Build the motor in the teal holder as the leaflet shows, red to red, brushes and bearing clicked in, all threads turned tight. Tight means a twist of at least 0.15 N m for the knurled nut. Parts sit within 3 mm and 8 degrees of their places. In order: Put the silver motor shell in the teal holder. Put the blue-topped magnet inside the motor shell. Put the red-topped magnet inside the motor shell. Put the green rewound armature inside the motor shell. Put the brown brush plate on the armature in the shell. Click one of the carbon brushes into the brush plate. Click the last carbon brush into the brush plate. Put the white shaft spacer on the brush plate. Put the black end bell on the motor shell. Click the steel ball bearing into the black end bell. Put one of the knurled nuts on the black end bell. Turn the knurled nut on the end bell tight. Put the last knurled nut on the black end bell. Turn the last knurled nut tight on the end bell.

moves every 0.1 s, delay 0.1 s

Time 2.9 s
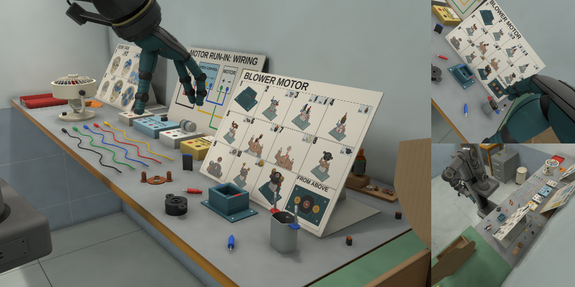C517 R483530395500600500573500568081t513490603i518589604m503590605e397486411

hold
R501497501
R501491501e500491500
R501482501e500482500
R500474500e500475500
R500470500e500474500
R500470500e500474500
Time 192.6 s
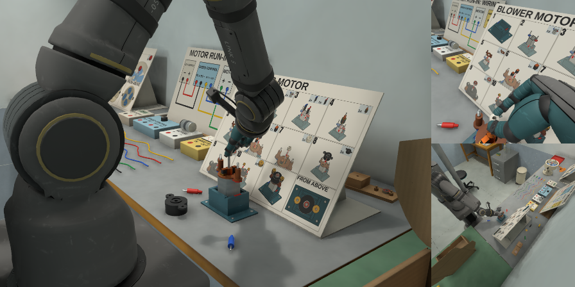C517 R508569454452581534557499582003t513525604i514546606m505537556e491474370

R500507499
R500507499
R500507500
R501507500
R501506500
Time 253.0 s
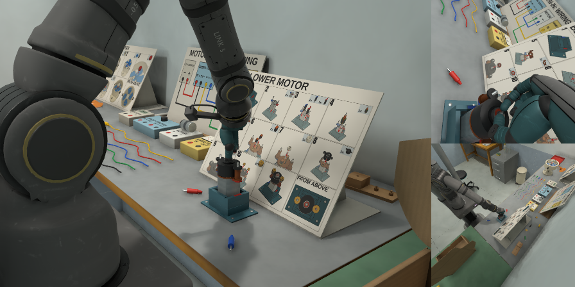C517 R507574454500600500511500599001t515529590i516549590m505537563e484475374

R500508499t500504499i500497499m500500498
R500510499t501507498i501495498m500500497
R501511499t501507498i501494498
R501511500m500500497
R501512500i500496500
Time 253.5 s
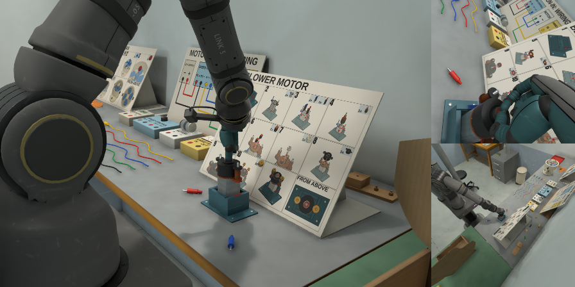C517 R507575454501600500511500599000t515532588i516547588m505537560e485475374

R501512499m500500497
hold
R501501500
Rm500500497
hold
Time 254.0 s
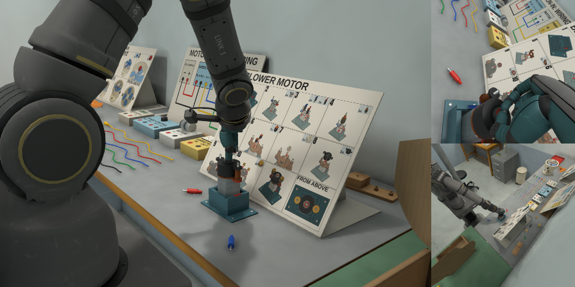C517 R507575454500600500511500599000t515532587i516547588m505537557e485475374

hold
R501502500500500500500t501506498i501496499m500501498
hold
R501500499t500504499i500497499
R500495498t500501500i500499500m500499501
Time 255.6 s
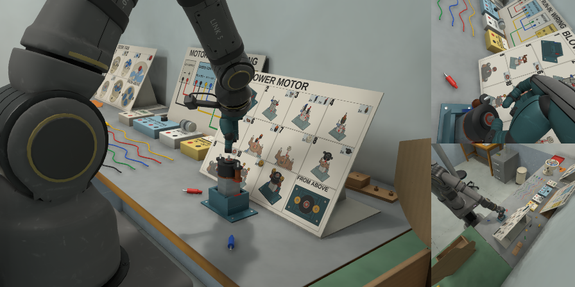C517 R507569454500600500511500599011t515523590i514556591m505536562e480472373

Rt501475513i498527511
Rt499474508i500524505
Rt499482502i501512500
Rt498491499i501505499
Rt499496499
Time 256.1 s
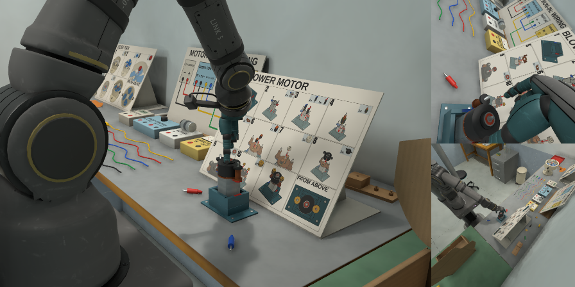C517 R507569454500600500511500599056t514493604i513587604m505536562e480472373

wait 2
R503489495499497500500t499505501i499491501
R505477491499494500500t499510501i499486501
R509462485498490500500t500512501i500485501
R512453479498487501500t500512500i500487500
R515450472497486501500t500511500i500488500
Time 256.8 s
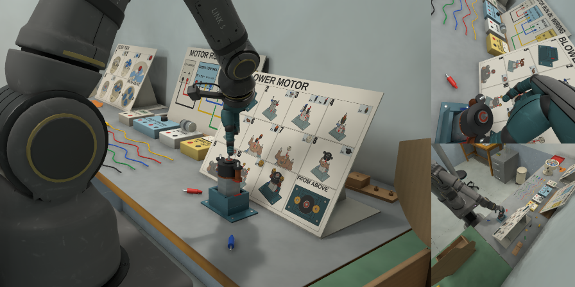C517 R508562451501600499505501600044t513499605i512575605m505536562e478470370

R517451466497485501500t500512500i500489500
R520457459497484500500t500511500i500495500
R523463454497482501500t500501500i500499500
R525468450498482501500t500502499i501494499
R526471448498483501500t500500499i500498500
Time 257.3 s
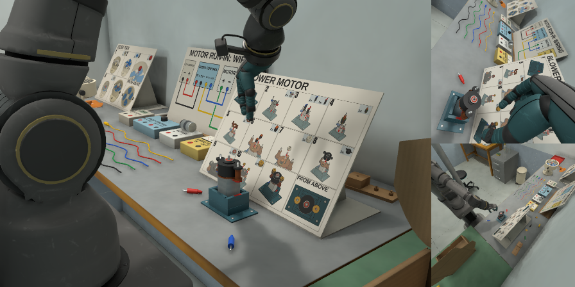C517 R515542436501600496482505598023t513514605i513563605m505536562e473466360

R526474446498483501500t500504500
R526475446497483500500t500502500i499500500
R526477445497482500500t500506500i500494499m500500499
R527480445497482500500t499500500i501500500m500500501
R527483443497483500500t500504500i501497500m499500500
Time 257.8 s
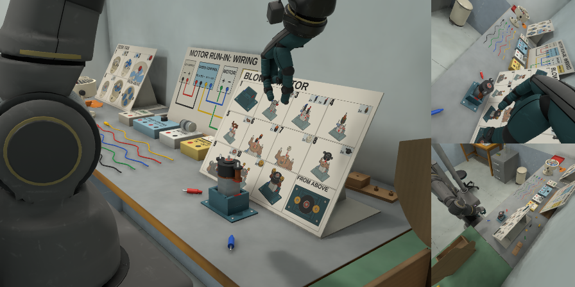C517 R526531414502600493458507590018t513516604i513559605m506536562e473466356

R527487443498486500500t500501500i500503500m500500501
R526491443498487500500i499503500
R524494446498488499500t500499500
R522497452498489499500
R518499459498491499500
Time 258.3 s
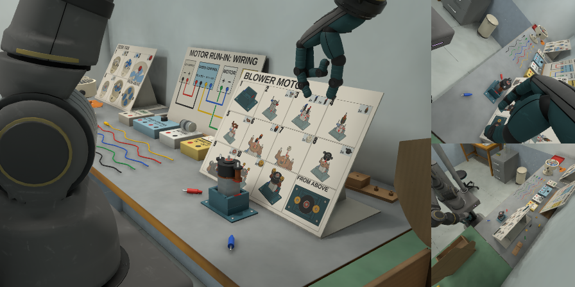C517 R537525389505600491439510579017t513519604i513560605m506536562e479467354

R515500468498493500500
R511500476498495500500
R507500486499497500500
R503500493
hold
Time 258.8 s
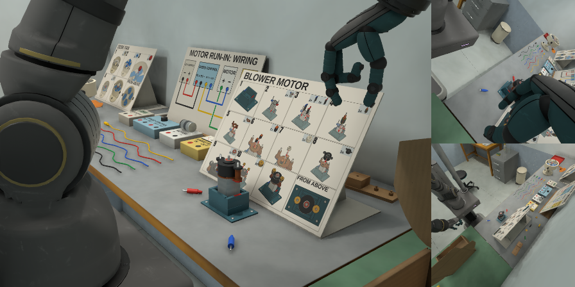C517 R543525376507599490431512572018t513518604i513561605m506536562e484469352

hold
hold
hold
hold
R501500501
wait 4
B502504500
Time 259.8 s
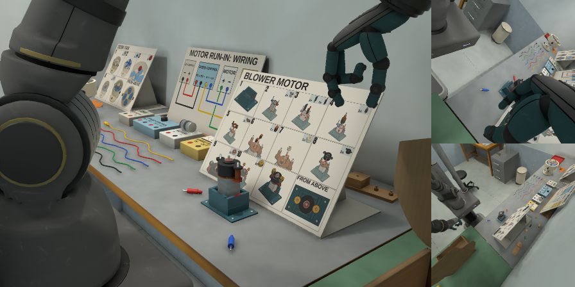C517 R544525375507599490431512571018t513518604i513561605m506536562e484469352

B506512500
B510521500
B513528500
B517536500
B521543499
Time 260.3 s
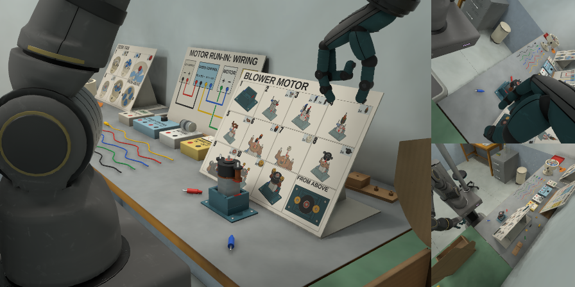C517 R542525384507599490431512571018t513518604i513561605m506536562e482469361

B524549499
B526554500
B528558500
B529561499
B530563499
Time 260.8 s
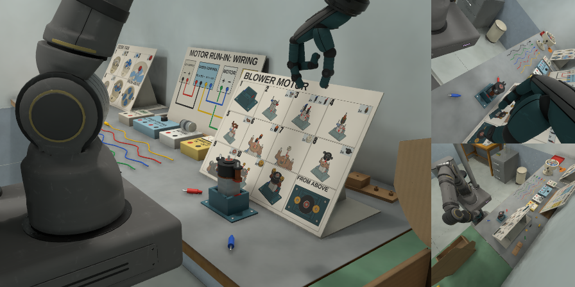C517 R537525413507599490431512572018t513518604i513561605m506536562e477469390

B530564500
B530563500
B529562499
B528559499
B526554500
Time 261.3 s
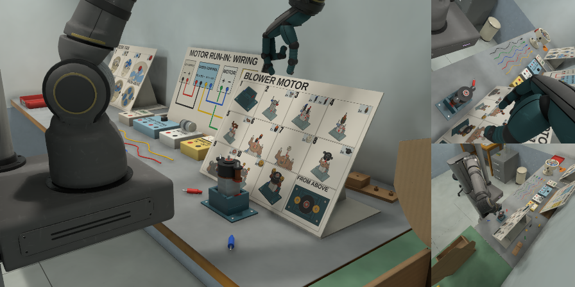C517 R530525449507599490431512572018t513518604i513561605m506536562e470469426

B524549500
B521543499
B518537499
B514529500
B510521500
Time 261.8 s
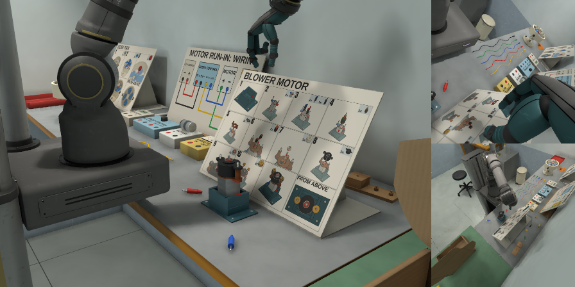C517 R525525477507599490431512572018t513518604i513561605m506536562e465469454

B506512500
B504505500
B511501500
B525502500
B540503500
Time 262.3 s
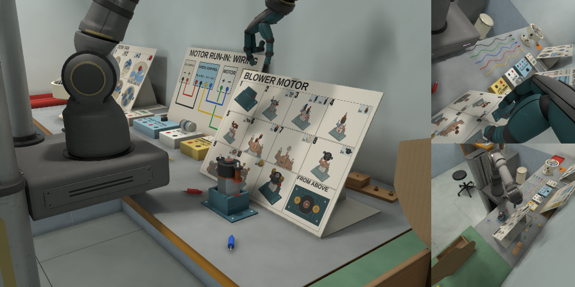C517 R525525484507599490432512572018t513518604i513561605m506536562e466469461

B550504500
B556504500
B556504500
B551504500
B541504500
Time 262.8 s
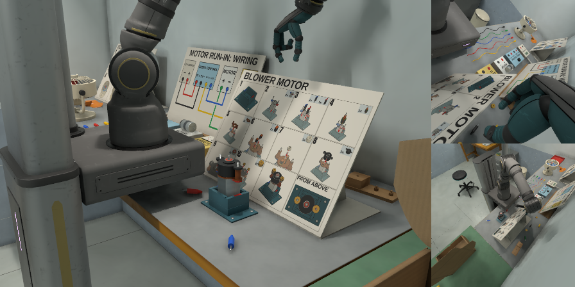C517 R545525501507599490431512572018t513518604i513561605m506536562e485469478

B528503500
hold
hold
hold
hold
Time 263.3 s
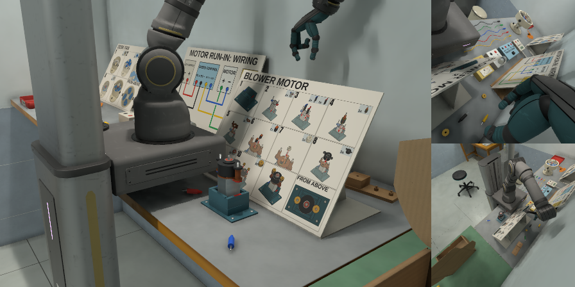C517 R554525509507599490431512572018t513518604i513561605m506536562e495469486

hold
hold
hold
R500512500500498500500
R500525499500496500500
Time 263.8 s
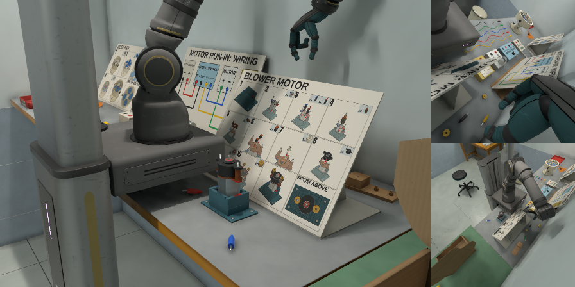C517 R554525509507599490431512572018t513518604i513561605m506536562e495469486

R500540499500494500500
R501548499500493500500
R500553499499492501500
R500555499499492501500
R500555499499492500500
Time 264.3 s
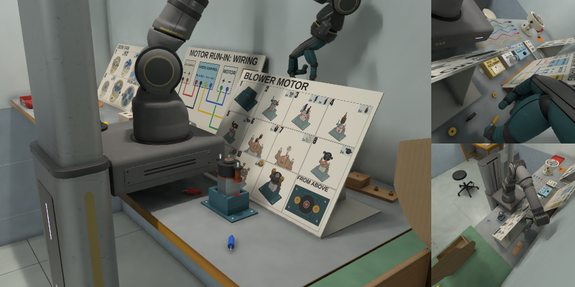C517 R554544509507599490425512565018t513518604i513561605m506536562e498471487

R500555499500492500500
R500555499500493500500
R501555500500495500500
R501554500499496500500
R501553500499496500500
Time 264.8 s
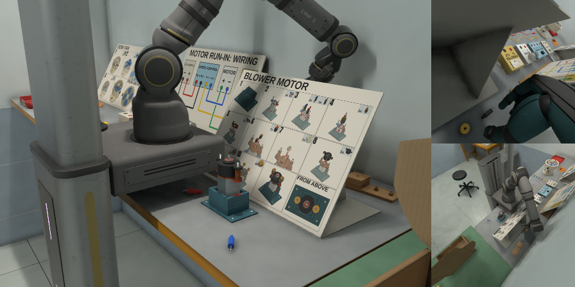C517 R554568508507599490419511557018t513518604i513561605m506536562e508477488

R500550500499496500500
R500544501499496500500
R500535501
R501526501500498499500
R501516500
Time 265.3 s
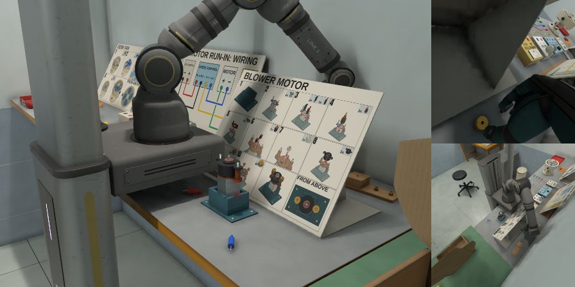C517 R555587509507599489416512552018t513518604i513561605m506536562e517486490

hold
hold
hold
R500505500
R500511500500500501500
R500516501
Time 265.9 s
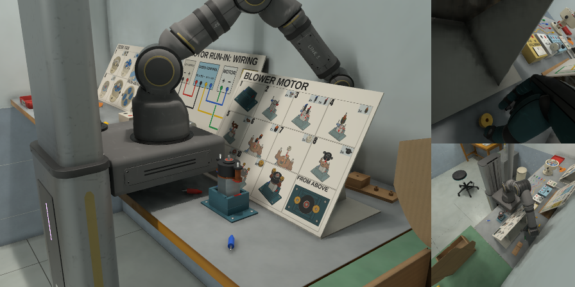C517 R555591509508599489415512552018t513518604i513561605m506536562e519489490

R500517501
R500515500
R500511500
R500506500
R500503500
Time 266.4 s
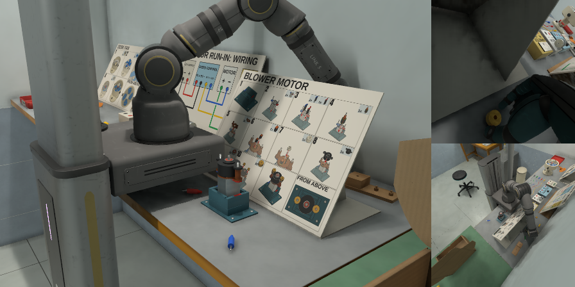C517 R555597509507599489415512552018t513518604i513561605m506536562e522493491

hold
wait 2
Rt500502500i500498500
Rt500505500i500496500
hold
Rt500504500i500496500
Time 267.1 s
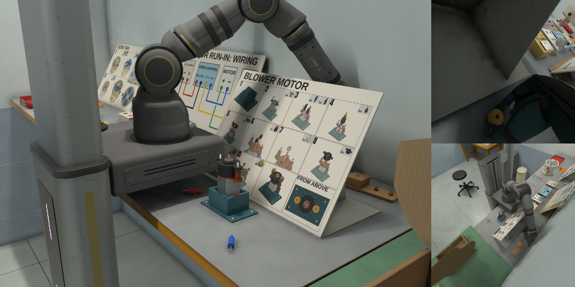C517 R555598509507599489415512552014t513521604i513558605m506536562e522493491

Rt500503500i500496500
Rt500503500i500496500
Rt500503500i500496500
Rt500499500i501500500
Rt500503499i501496499m500500499
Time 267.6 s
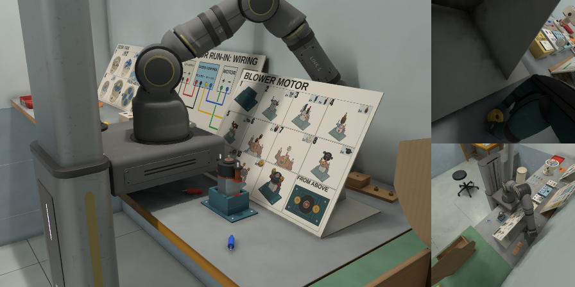C517 R555598509507599489415512552009t513524604i513554605m506536562e522493491

Rt500507498i501492498m500500497
hold
Rt501508498m500500497
Rm500500497
hold
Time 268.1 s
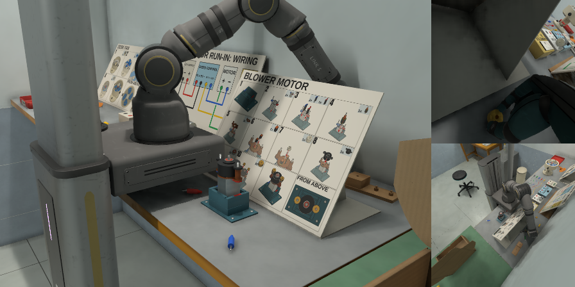C517 R555598509507599489415512552007t513525604i513553605m506536559e522493491

R500498500i501493498m500500497
R500492500
R500486500
R500481500m500500498
R500479500
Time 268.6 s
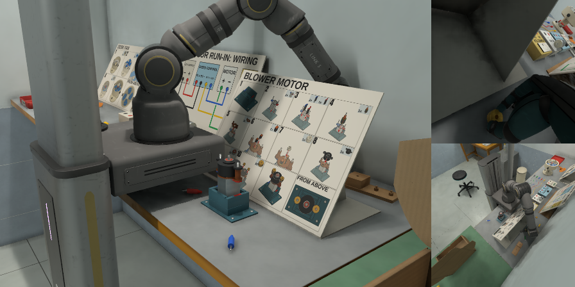C517 R555595509507599489415512552007t513525604i513553605m506536555e521492491

R500485500
Rm500501499
hold
R501499500
hold
R500497500
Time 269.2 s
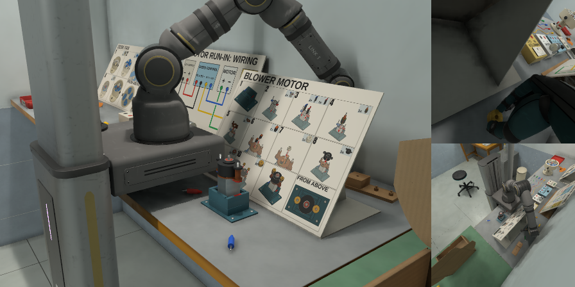C517 R555591509507599489415512552008t513525604i513553605m506537553e519489490

R500488500
R500475499500501500500e488486501
R500461499500502499500
R500452500501504499500
R500447500501504499500
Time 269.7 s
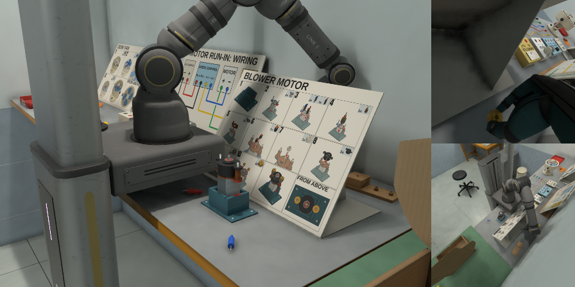C517 R555581509508599489416512553008t513525604i513553605m506537553e516485490

R500445499501504500500
R500445499500505500500
R500445500500506500500
R502445500501509500500
R503445500501513500500
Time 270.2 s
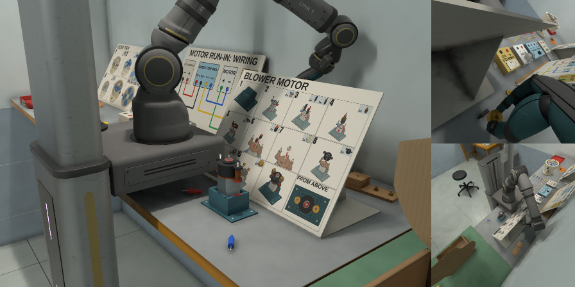C517 R555558509508599490421513559008t513525604i513553605m506537553e505475488

R503446499501517500500
R503447498501519500500
R503454497501521500500
R503461496501522500500
R503468496500523500500
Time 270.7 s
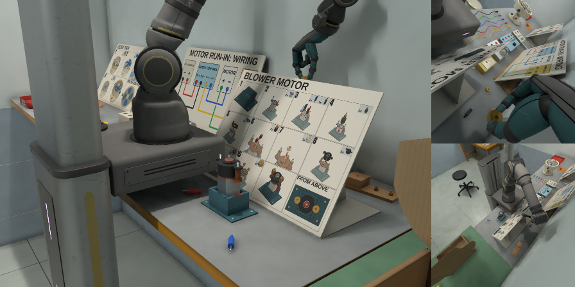C517 R556535508506599489439512579008t513525604i513553605m506537553e496470486

R503470496500523500500
R503473496500521500500
R502477497500518500500
R502486498500512500500
R501493499
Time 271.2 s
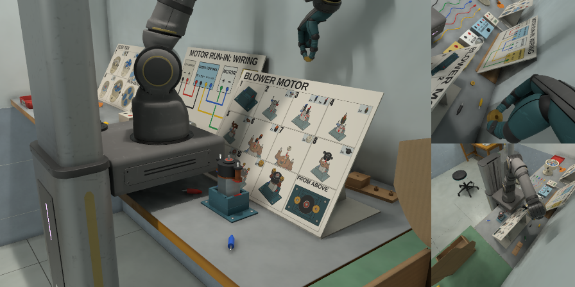C517 R556523506503599488467512593008t513525604i513553605m506537553e490467484

hold
hold
hold
B498500500
B491500500
B481501500
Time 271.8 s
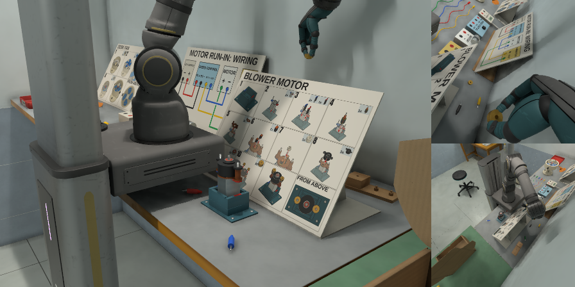C517 R556523506502599488469512594008t513525604i513553605m506537553e489467484

B470502500
B460502500
B452502500
B445503500
B439503500
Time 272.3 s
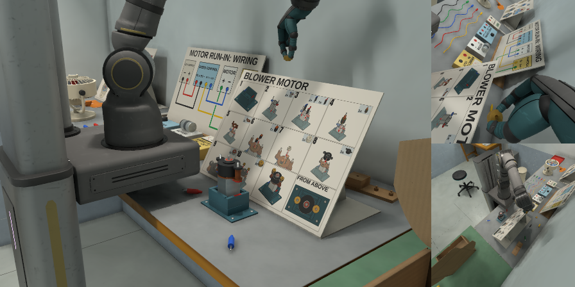C517 R540523495502599488469512594008t513525604i513553605m506537553e474467474

B435503500
B432503500
B431504500
B431504500
B434503501
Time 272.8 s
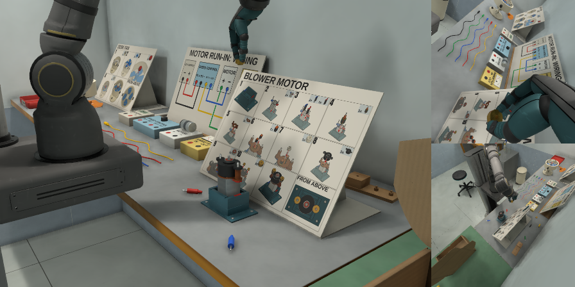C517 R510522476502599488469512594008t513525604i513553605m506537553e445467456

R501500500 B438503501
B443503500
B450503500
B458502500
B467501500
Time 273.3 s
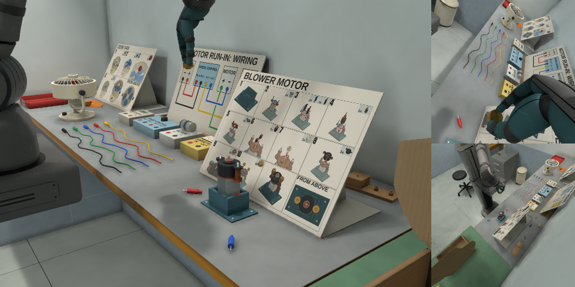C517 R484522459502599488469512594008t513525604i513553605m506537553e418467438

B477501500
B488501500
hold
hold
hold
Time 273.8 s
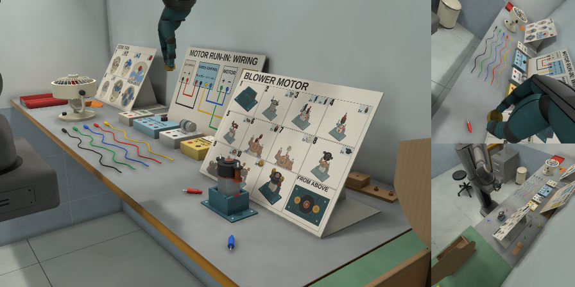C517 R477523455502599488469512594008t513525604i513553605m506537553e410467432

hold
R508500498500508500500
R516500497500516500500
R522500495500522501500
R524499494500523501500
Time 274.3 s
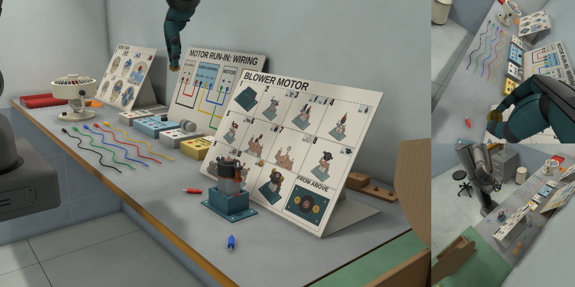C517 R480523454501599488480512597008t513525604i513553605m506537553e410467432

R524499494500523500500
R524500494499523500500
R524502494499524500500
R524507494500524500500
R525518494500524500500
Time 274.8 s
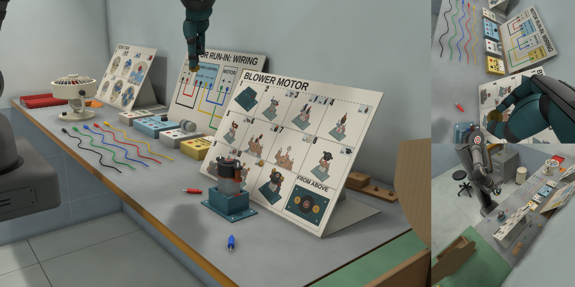C517 R490523452495599487515513598008t513525604i513553605m506537553e414468432

R524528495500523500500
R522536495500523500500
R519539495500524500500
R517542495500524500500
R517545496500524500500
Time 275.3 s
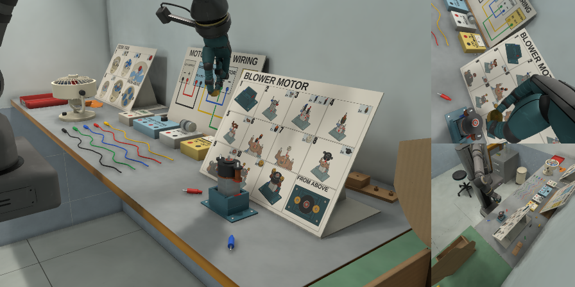C517 R500536449490599490548513587008t513525604i513553605m506537553e418470433

R517549496500523500500
R517551496500523500500
R515548496499521500500
R514543496499518500500
R511534497500514500500
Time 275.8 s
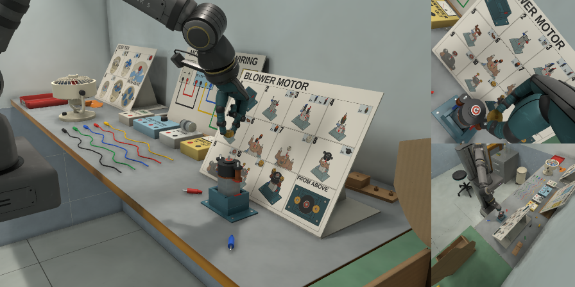C517 R507557448487599494574514566008t513525604i513553605m506537553e424474434

R508526498500511500500
R505515499
hold
hold
R500500500500500499500
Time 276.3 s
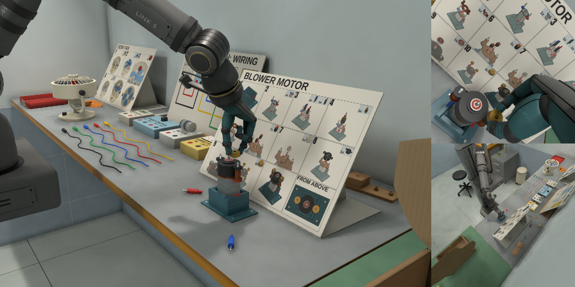C517 R509566447486599496582514556008t513525604i513553605m506537553e428477435

hold
hold
R503501501
R505503501
R506505501
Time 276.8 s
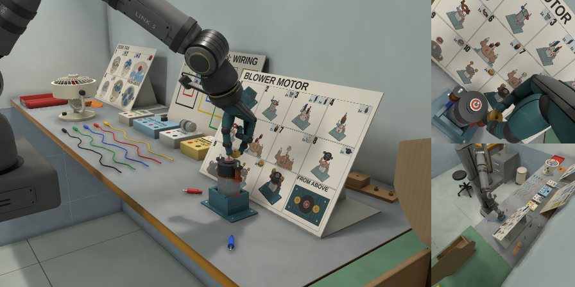C517 R510566447487599496582514556008t513525604i513553605m506537553e428477435

R505505500
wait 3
R500500500
hold
hold
R499500500
hold
hold
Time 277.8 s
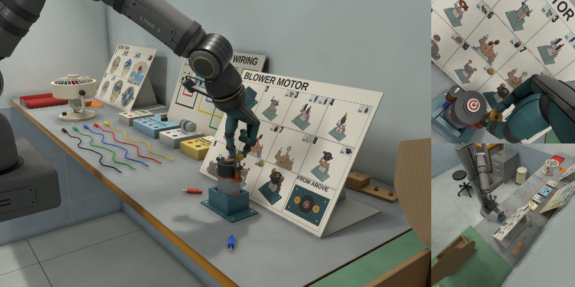C517 R511567447487599496582514556008t513525604i513553605m506537553e430479435

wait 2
R501501499500500501500
R501502499501501501500
R501503499
R500505500
R500506500
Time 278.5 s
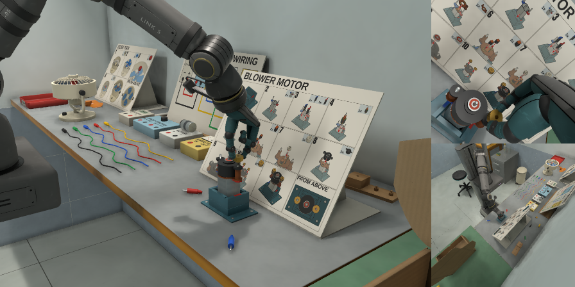C517 R511568447486599496582514556008t513525604i513553605m506537553e431479435

R500507500
R500506500
R500506500
hold
hold
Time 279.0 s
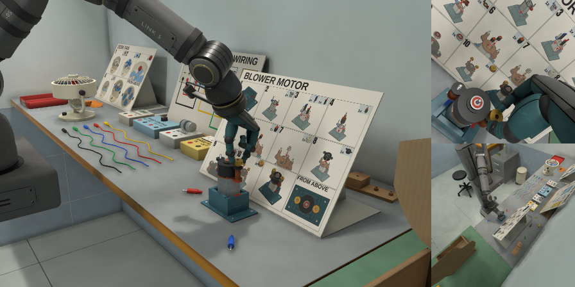C517 R511571447486599497582514556008t513525604i513553605m506537553e432480435

R500499500
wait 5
Rt500504499i500496499
Rt501500500i500499500
Rt500499500i500501500
Rt500498500i500502500
Rt500498500i500502500
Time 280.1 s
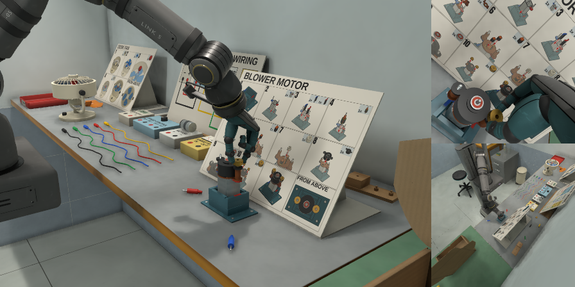C517 R511570447486599497582514556010t514523604i513554605m506537553e431480435

Rt500497500i500503500
Rt500498500i500502500
Ri500502500m500499504
Ri500502500m500499506
Rt499499500m500499506
R500500500500500498500m499500505
R499500500501500494500m499500502
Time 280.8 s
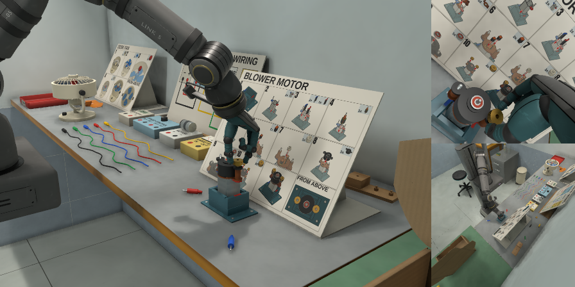C517 R511571447486599497582514556014t513521604i513559605m506536559e431480435

R498501499502499491500m500500502
R498501499503499489500
R498501499503500490500
R499500499502500494500m500501501
hold
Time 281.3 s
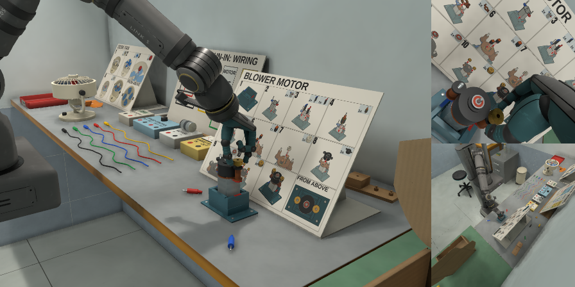C517 R511571447498600499583502556015t513520604i513559605m506536562e429477431

hold
hold
Rt500502500i500497500
Rt500504500i500495500
hold
Rt500504500i500495500
